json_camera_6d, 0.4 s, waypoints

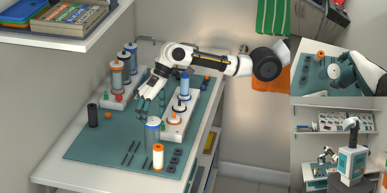R 26 61 1664, 1 86 51, -73 35 -59, 71, tips 15 4 125, 23 90 126, 6 90 125, -10 40 66, -22 39 60. Base. Camera 1889, -1 -86 -51
{"arm": {"position": [0.026, 0.061, 1.664], "rotation": [0.686, 0.367, -0.628, -0.728, 0.355, -0.587], "gripper": 0.071, "thumb": [0.015, 0.004, 0.125], "index": [0.023, 0.090, 0.126], "middle": [0.006, 0.090, 0.125], "ring": [-0.010, 0.040, 0.066], "little": [-0.022, 0.039, 0.060]}, "base": [0.000, 0.000, 0.000]}

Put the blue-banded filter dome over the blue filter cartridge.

{"arm": {"position": [0.026, 0.095, 1.684], "rotation": [0.688, 0.369, -0.625, -0.726, 0.360, -0.586], "gripper": 0.072, "thumb": [0.015, 0.003, 0.125], "index": [0.023, 0.090, 0.126], "middle": [0.006, 0.091, 0.125], "ring": [-0.010, 0.040, 0.066], "little": [-0.021, 0.039, 0.060]}, "base": [0.000, 0.000, 0.000]}
